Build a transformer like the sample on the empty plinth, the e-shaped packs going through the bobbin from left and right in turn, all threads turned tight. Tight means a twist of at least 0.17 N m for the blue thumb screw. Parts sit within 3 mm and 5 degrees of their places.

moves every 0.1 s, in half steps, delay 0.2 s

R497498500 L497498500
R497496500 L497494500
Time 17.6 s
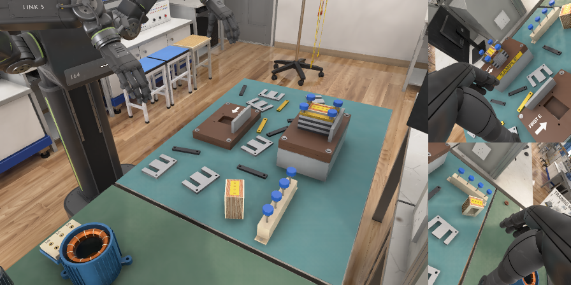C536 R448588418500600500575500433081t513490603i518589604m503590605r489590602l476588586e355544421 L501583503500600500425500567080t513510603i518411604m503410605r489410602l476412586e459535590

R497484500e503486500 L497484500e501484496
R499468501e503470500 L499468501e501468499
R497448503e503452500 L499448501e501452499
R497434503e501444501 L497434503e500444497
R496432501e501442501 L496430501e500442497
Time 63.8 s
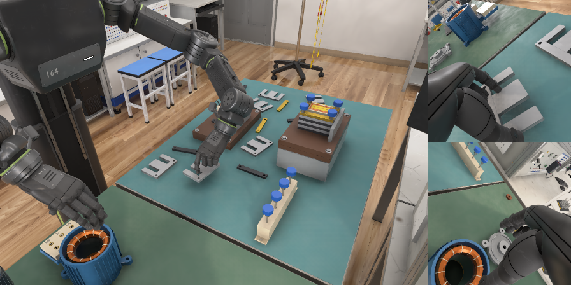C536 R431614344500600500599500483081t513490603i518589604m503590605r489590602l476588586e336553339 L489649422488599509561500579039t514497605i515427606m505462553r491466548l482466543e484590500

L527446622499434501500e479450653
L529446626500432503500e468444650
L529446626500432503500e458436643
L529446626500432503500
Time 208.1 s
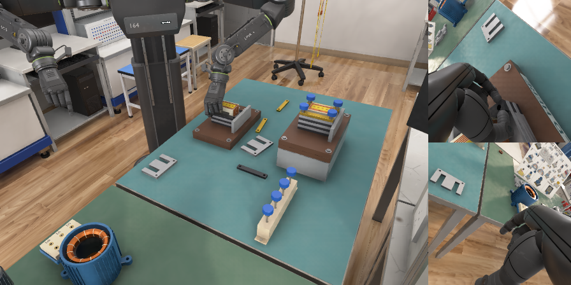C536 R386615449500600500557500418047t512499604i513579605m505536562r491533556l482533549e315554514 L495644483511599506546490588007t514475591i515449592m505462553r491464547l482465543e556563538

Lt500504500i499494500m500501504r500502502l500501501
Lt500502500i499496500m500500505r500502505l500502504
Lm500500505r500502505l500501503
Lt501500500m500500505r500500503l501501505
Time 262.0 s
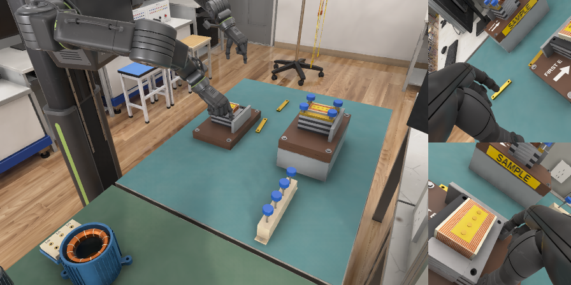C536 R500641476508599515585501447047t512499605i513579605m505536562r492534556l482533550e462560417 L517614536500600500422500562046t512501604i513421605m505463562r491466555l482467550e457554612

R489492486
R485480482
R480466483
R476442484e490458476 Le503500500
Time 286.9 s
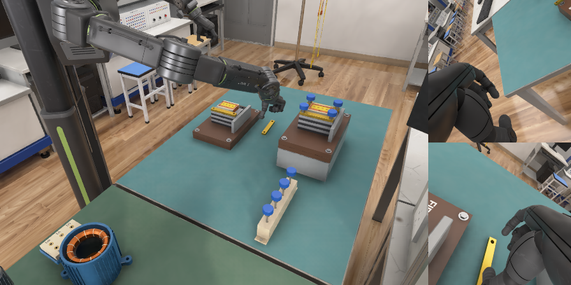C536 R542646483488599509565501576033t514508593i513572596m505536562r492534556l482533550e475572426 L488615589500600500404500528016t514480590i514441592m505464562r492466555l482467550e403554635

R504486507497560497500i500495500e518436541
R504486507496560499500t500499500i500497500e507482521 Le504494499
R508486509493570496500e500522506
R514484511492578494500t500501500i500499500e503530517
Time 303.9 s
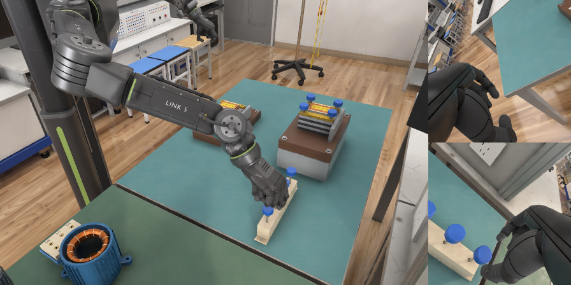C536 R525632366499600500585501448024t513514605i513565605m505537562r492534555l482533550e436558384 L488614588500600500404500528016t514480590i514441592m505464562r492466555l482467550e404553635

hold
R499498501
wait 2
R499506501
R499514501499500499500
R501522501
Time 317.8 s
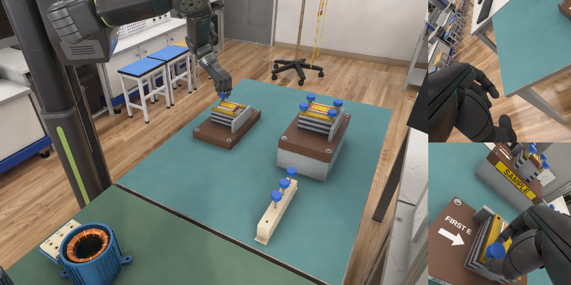C536 R503632498501600496574497433010t511524604i512556605m505538553r491536547l482535542e481539460 L488615589500600500404500528016t514480590i514441592m505464562r492466555l482467550e404554635

R499492499
hold
hold
R499494499
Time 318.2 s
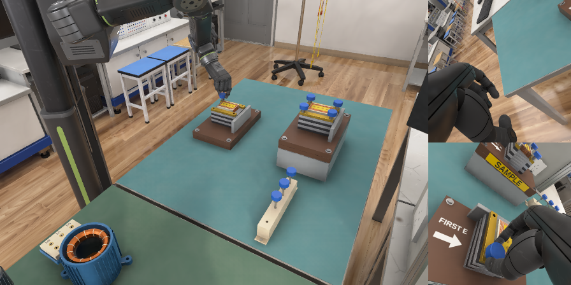C536 R503632498500600496567497426010t512524604i512555605m505538553r491536547l482535542e480538462 L488615589500600500404500528016t514480590i514441592m505464562r492466555l482467550e404554635

hold
hold
R499498499
hold
hold
hold
R499498499
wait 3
Rt502512497i502488496
Rt501504499i501496499
Rt500499500i500501500
Rt500499500i500501500
Rt500498500i500502500
Rt500498500i500502500
R497500497t501494500i500506500m500499502r500500501l500500501
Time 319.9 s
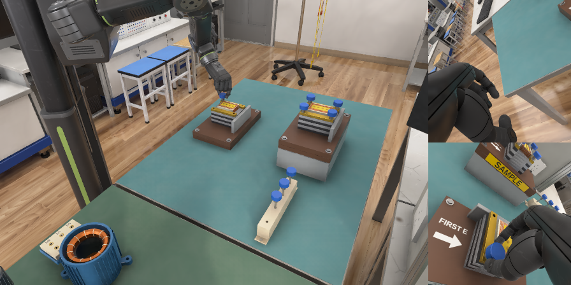C536 R503632498500600496567497426013t512522604i512558605m505538553r491536547l482535542e480538462 L488615589500600500404500528016t514480590i514441592m505464562r492466555l482467550e404554635

Rt501493500i500506500m500500505r500498503l500499503
Rm500500506r501497504l501498505
Rm500500505r500500504l500499503
Rm500500504r500500503l501498503
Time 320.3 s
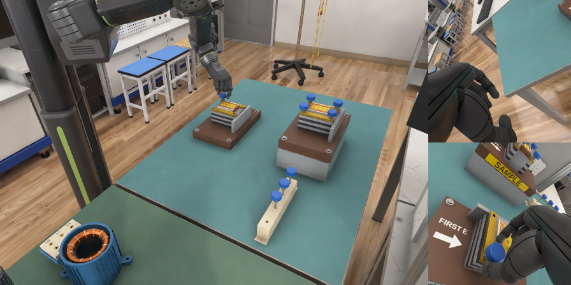C536 R503632498500600496567497426021t513516604i512564605m505537556r491535549l481534544e480538462 L488615589500600500404500528016t514480590i514441592m505464562r492466555l482467550e404554635

Rm500499503r500500502l501499502
R499496499m500500503r500500502l501499502
R499482499r500500502
R499470496m500500501l500500501e493472501
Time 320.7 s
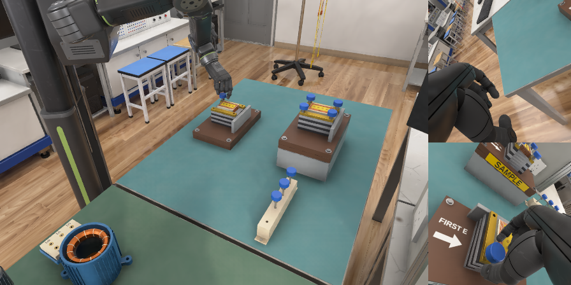C536 R503632498500600496567497426024t513514604i512564605m505537561r492534553l482532548e480538462 L488615589500600500404500528016t514480590i514441592m505464562r492466555l482467550e404554635

R503464489r500500501e492466494
R506468477500498500500e493470487
R514474460500496500500e495472466
R522480442
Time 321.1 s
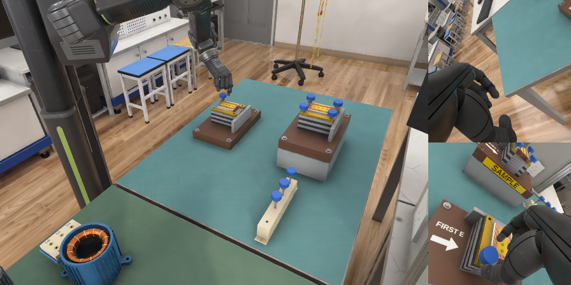C536 R503628497500600496567497426024t513514604i512565605m505537563r492534555l482532549e480535461 L488615589500600500404500528016t514480590i514441592m505464562r492466555l482467550e404554635

R527488431500494500500
R532492418500494500500
R542498397500492500500e491488416
R552502370503490500500e484488395
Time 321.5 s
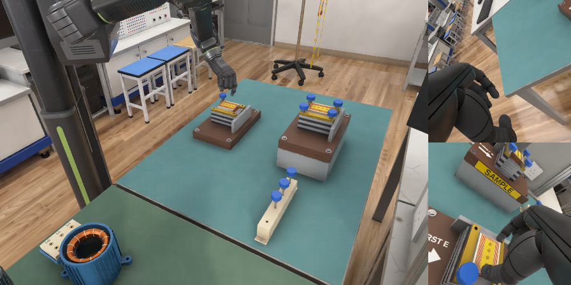C536 R507625489500600496569497428024t513514604i512565605m505537563r492534555l482532550e479531455 L488615589500600500404500528016t514480590i514441592m505464562r492466555l482467550e404554635

R560504350503488500500e477508365
R565504338503486500500e466538334
R566506334503486500500e452564320
R568506329501486499500e436586321
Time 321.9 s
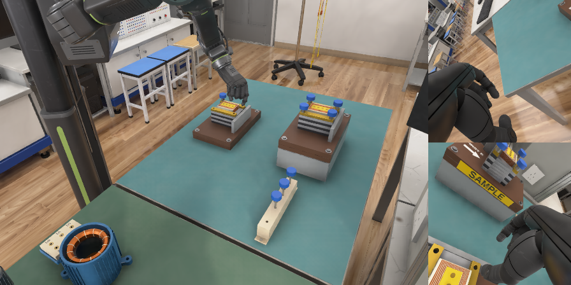C536 R515625469500600497573498432024t513514604i512565605m505537563r492534555l482532550e477529439 L488615589500600500404501528016t514480590i514441592m505464562r492466555l482467550e404554635

R568506326501488499500e427590344
R568506324500488497500e422594367
R568506324500488497500e423584393
R568506324500488497500e435564423
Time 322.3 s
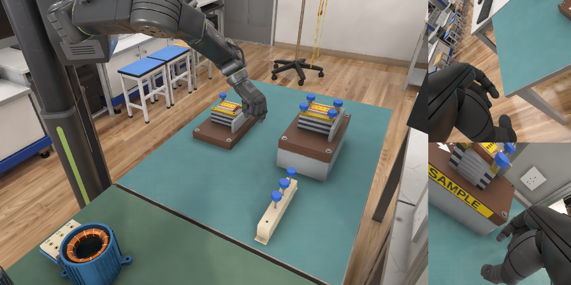C536 R526626444499600499578500438024t513514604i512565605m505537563r492534555l482532550e468540412 L488614588500600500404500528016t514480590i514441592m505464562r492466555l482467550e403554635

R568504326501488499500
R565504338501488499500
R555508362501488499500
R545512391500490497500
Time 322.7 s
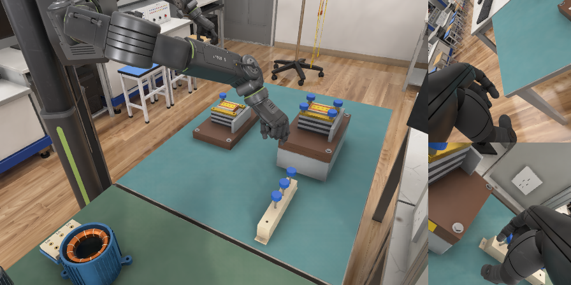C536 R537628416499600500582501443024t513514604i512565605m505537563r492534555l482532550e457551397 L488614588500600500404500528016t514480590i514441592m505464562r492466555l482467550e404554635

R529518427
R517518458
R507514482
hold
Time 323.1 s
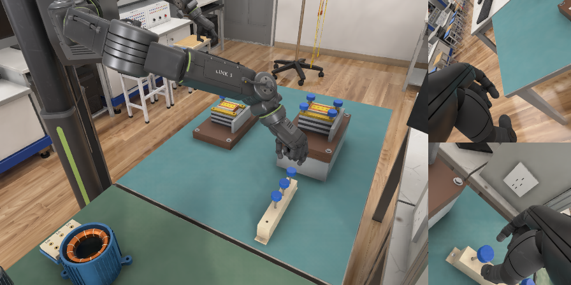C536 R544630399499600500585501447024t513514604i512565605m505537563r492534555l482532550e456555396 L488614588500600500404500528016t514480590i514441592m505464562r492466555l482467550e404554635

hold
hold
hold
hold
hold
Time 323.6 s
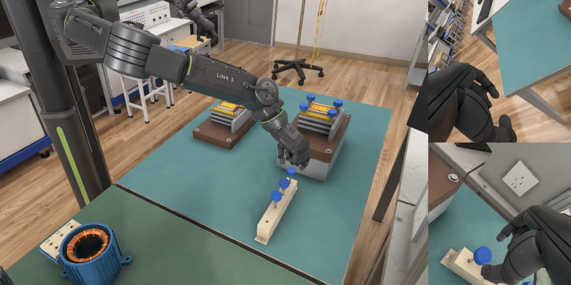C536 R544632398500600500585500447024t513514604i512565605m505537563r492534555l482532550e456556397 L488614588500600500404500528016t514480590i514441592m505464562r492466555l482467550e404554635

R499498504
hold
hold
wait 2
R499506501
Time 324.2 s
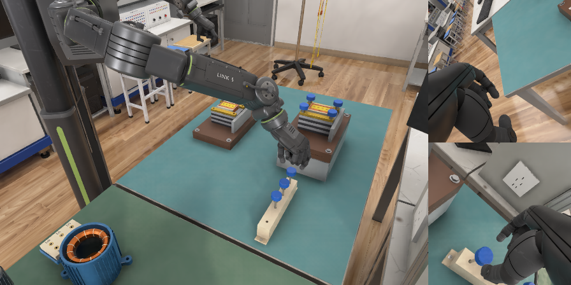C536 R545632398500600500585500447024t513514604i512565605m505537563r492534555l482532550e457556397 L488614588500600500404500528016t514480590i514441592m505464562r492466555l482467550e404554635

R499514501
R499524501
R499528501
R497528500e511508511
R497524500
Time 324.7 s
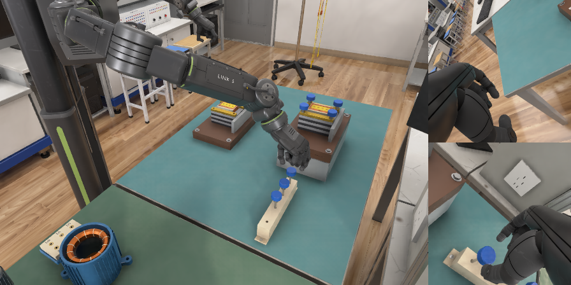C536 R545633399500600500585500447024t513514604i512565605m505537563r492534555l482532550e457557397 L488614588500600500404500528016t514480590i514441592m505464562r492466555l482467550e404554635

R497516500
hold
hold
hold
